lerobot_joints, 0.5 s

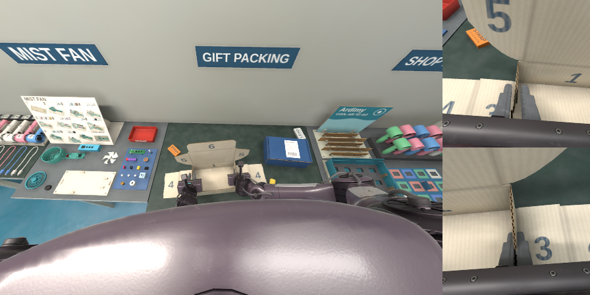R joints 25 37 -93 89 19 -51 78, 395 -118 831, 56 0 -83, 1 -100 0, 2. L joints -2 31 -70 90 50 -31 36, 396 122 876, 79 1 -61, 1 -100 -1, 14. Torso joints 944. Base. Head -6 60. Camera 119 -7 1638, 49 -5 -87, -10 -99 0
{"right_j1.pos": 24.6, "right_j2.pos": 36.9, "right_j3.pos": -93.1, "right_j4.pos": 89.1, "right_j5.pos": 18.7, "right_j6.pos": -50.9, "right_j7.pos": 77.6, "right_grip.pos": 2, "left_j1.pos": -1.8, "left_j2.pos": 30.8, "left_j3.pos": -70.2, "left_j4.pos": 90.0, "left_j5.pos": 50.4, "left_j6.pos": -30.7, "left_j7.pos": 36.1, "left_grip.pos": 12, "t1.pos": 944.4, "forward.pos": 0.0, "left.pos": 0.0, "turn_left.pos": 0.0, "pan.pos": -5.7, "tilt.pos": 60.2}

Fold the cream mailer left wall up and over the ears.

{"right_j1.pos": 24.6, "right_j2.pos": 36.4, "right_j3.pos": -93.8, "right_j4.pos": 87.9, "right_j5.pos": 19.7, "right_j6.pos": -50.2, "right_j7.pos": 77.5, "right_grip.pos": 0, "left_j1.pos": -5.4, "left_j2.pos": 48.9, "left_j3.pos": -61.1, "left_j4.pos": 109.9, "left_j5.pos": 29.0, "left_j6.pos": -45.9, "left_j7.pos": 45.8, "left_grip.pos": 12, "t1.pos": 944.0, "forward.pos": 0.1, "left.pos": 0.0, "turn_left.pos": 0.0, "pan.pos": -5.7, "tilt.pos": 60.2}
